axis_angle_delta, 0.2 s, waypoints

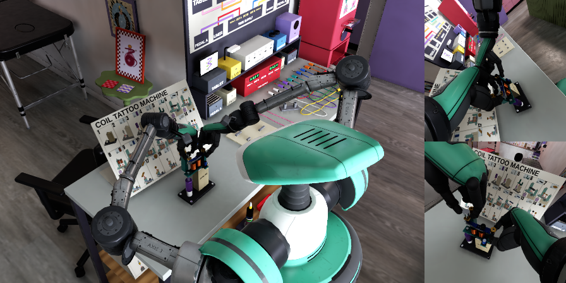R 465 -150 1061, 2 43 -90, 100 4 4, 3, tips 15 34 124, 16 59 125, 6 45 63, -10 43 56, -22 42 51. L 464 -74 1107, -1 -4 -100, -6 100 -4, 10, tips 16 -30 124, 16 -64 125, 6 -45 71, -10 -42 63, -22 -40 58. Base. Camera -223 566 1950, 51 -56 -65, -74 -67 0

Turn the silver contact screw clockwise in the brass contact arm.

right position: 0.0 0.0 0.0; gripper: 0.0; thumb: 0.2 1.8 -0.6; index: 0.3 -2.0 -0.8; middle: 0.0 0.0 0.0; ring: 0.0 0.0 0.0; little: 0.0 0.0 0.0
left position: 0.0 0.0 0.0; gripper: 0.3; thumb: 0.0 -0.4 0.0; index: 0.0 0.4 0.0; middle: 0.0 0.2 0.4; ring: 0.0 0.2 0.3; little: 0.1 0.1 0.1
base: 0.0 0.0 0.0
